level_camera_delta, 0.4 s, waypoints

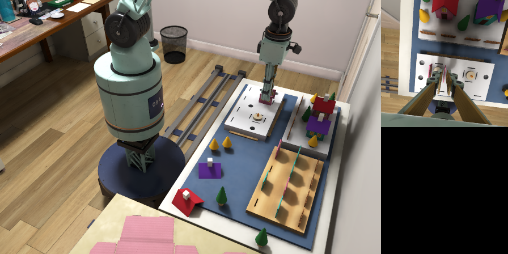R 298 741 1051, 0 100 0, -43 0 -90, 13. Camera 1629, 0 66 75, 100 0 0

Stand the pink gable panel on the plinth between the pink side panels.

R500450480500484500503
